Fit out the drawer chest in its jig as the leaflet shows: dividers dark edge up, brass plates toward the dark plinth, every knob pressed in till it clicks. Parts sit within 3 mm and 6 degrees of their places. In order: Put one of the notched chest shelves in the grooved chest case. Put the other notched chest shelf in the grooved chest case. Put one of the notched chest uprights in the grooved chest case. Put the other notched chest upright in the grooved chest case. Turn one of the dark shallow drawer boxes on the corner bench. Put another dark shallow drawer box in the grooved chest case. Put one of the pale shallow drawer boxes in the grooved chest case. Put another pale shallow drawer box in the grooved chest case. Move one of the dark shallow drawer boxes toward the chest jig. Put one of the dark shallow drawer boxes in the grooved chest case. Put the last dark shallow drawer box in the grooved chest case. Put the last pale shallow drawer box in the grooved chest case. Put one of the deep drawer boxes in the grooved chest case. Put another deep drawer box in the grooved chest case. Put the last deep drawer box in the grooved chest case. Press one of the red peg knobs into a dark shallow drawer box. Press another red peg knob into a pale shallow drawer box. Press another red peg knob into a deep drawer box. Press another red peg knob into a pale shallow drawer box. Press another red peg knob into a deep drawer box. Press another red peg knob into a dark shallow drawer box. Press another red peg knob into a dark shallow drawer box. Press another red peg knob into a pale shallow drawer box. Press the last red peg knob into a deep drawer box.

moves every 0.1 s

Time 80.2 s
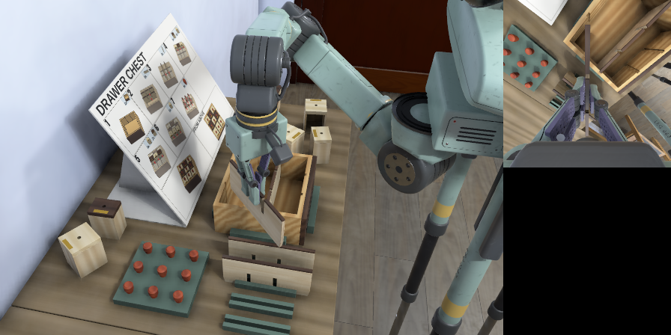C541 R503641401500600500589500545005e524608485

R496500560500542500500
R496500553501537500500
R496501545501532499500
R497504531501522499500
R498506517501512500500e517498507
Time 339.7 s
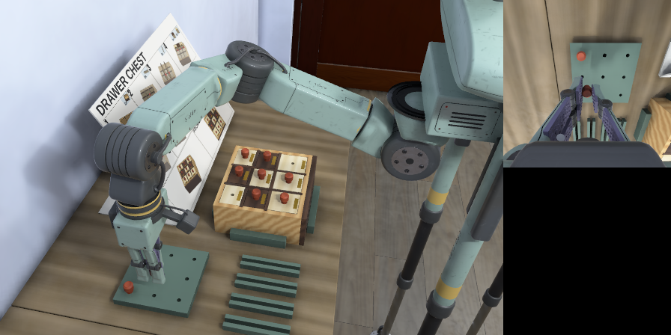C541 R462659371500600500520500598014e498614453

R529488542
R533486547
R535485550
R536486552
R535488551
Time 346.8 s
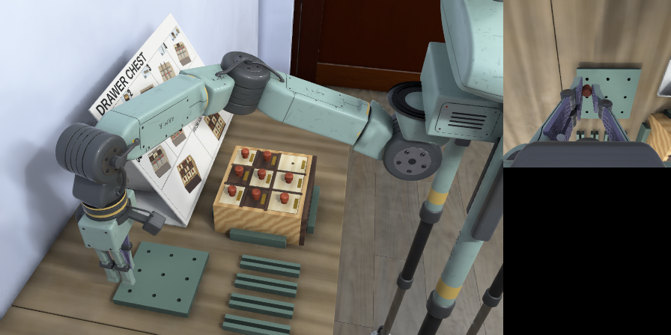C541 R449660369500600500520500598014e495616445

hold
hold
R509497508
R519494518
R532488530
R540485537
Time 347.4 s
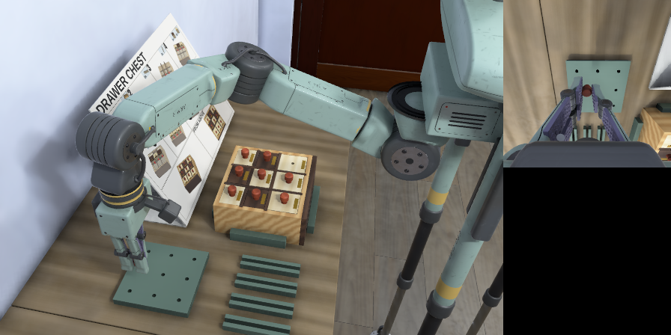C541 R456658376499600500520501598014e498614455

R546483543
R548483545
R548483545
R547483544e531491546
R549484545e535493546
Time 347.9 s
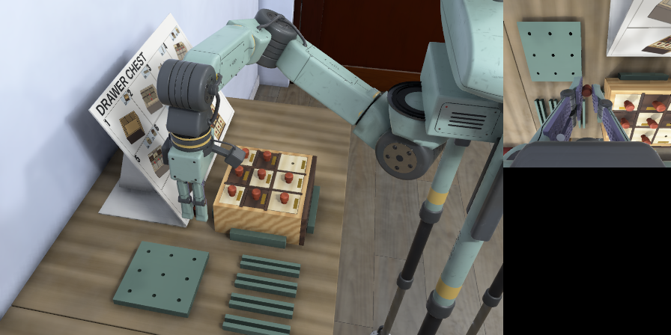C541 R480649398498600499520501598014e511609481

R548486544e535498543
R549491545e538504544
R550495546e540509543
R549499546e542513541
R549501546e553508540
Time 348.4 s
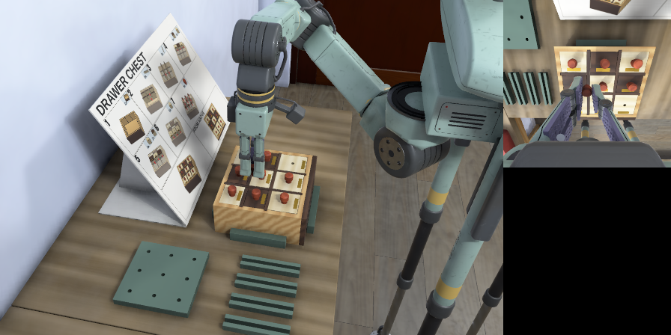C541 R505645422498600499520501598014e532612504

R546507543e559507536
R541513538e559508530
R529516526e549504520
R516514515e531503512
R507509506e512503505
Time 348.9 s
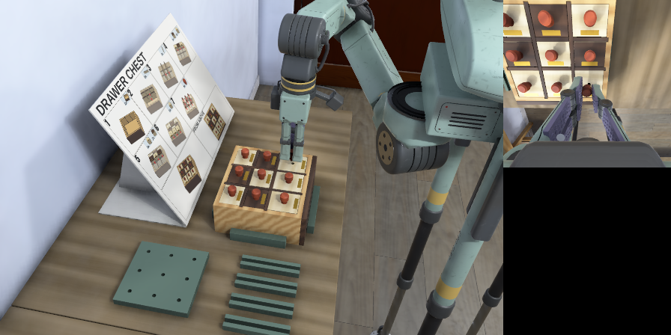C541 R522651438499600500520500598014e558615518

Re503502502
hold
R500500500
R500501500
R500504500
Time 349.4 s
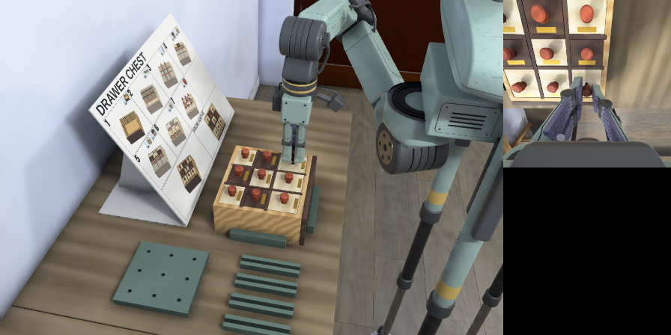C541 R523652439500600500520500598014e558615518

R499507500
R499509501
R500509500
R500505500
hold
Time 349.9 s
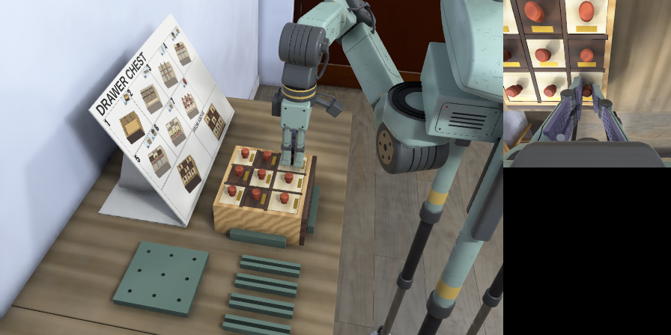C541 R523655439500600500520500598014e558617519

R500500500
R500496500
hold
R500497500
hold
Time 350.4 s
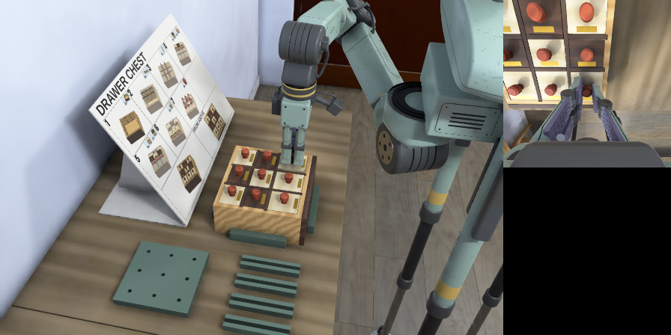C541 R523654439500600500520500598014e558617519

hold
R500502500
R500504500500500500514
R500504500500500500512
hold
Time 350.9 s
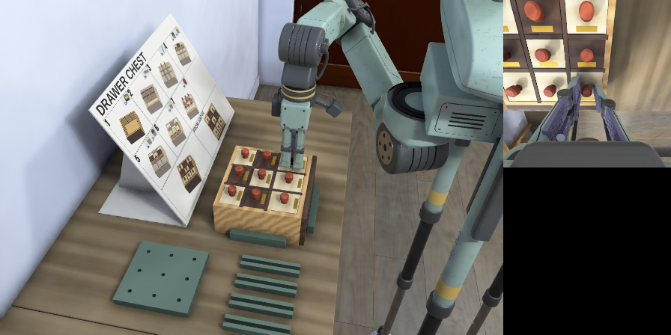C541 R523655439500600500520500598025e558617519

hold
R500498500
R500489500
R500478498e500487496
R497464491e494475489
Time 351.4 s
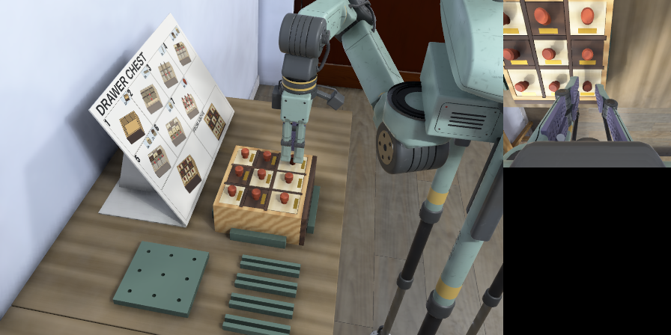C541 R523649438500600500520500598026e558615518

R493455482500500500540e486467482
R489456474500500500540e480464476
R488462471500500500540e479465473
R490472475500500500540e483473477
R493482483500500500540e489483484
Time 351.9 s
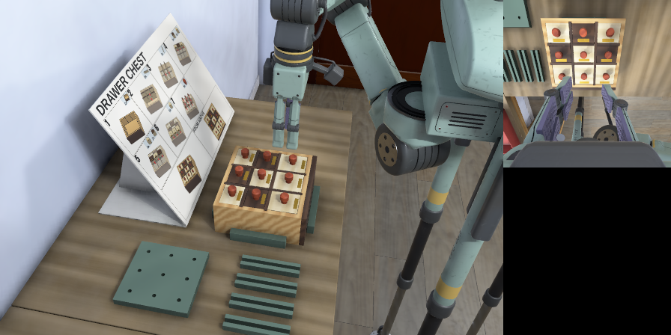C541 R518630426500600500520500598053e549598507

R496492492500500500540e495493492
R499497498500500500540e499498498
R500500500500500500540
R500500500499500500540
R500501500499500500536
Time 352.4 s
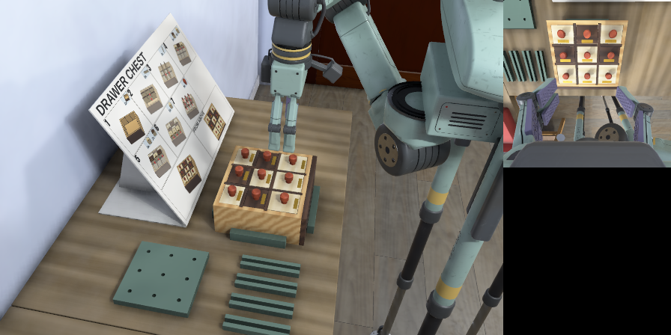C541 R517628425500600500520500598097e548596505

hold
hold
hold
hold
hold
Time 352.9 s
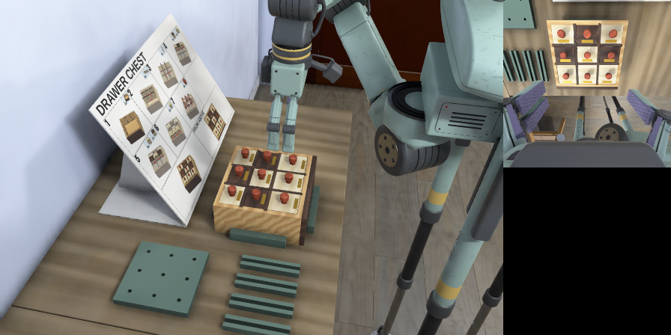C541 R517628425500600499520501598120e548597505

hold
hold
hold
hold
hold
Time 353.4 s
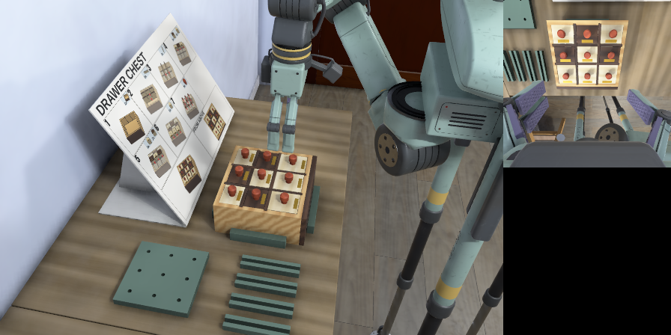C541 R517628425500600499520501598120e548597505

done
